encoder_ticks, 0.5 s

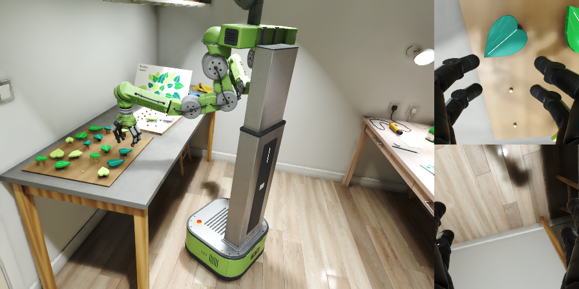R joints 35 -20 87 49 113 157 63, 410 -429 135, 0 1 -100, 97 24 0, 126, tips 18 -74 147, 18 74 147, -18 74 147, -18 -74 147. L joints 45 -25 85 46 130 136 -73, 365 475 73, 0 -1 -100, 93 38 0, 58, tips 19 37 147, 18 -37 147, -18 -37 146, -18 37 146. Torso joints 691. Base. Camera -693 1171 714, 53 -72 -45, -77 -63 10
2451,1824,3034,2605,3331,3831,2770,126,18,-74,147,18,74,147,-18,74,147,-18,-74,147,2556,1768,3018,2569,3524,3590,1215,58,19,37,147,18,-37,147,-18,-37,146,-18,37,146,691,0,0,2048

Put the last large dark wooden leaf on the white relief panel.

2451,1824,3034,2606,3330,3831,2770,126,18,-74,147,18,74,147,-18,74,147,-18,-74,147,2573,1780,3021,2551,3525,3581,1162,58,19,37,147,18,-37,147,-18,-37,147,-18,37,146,691,0,0,2048
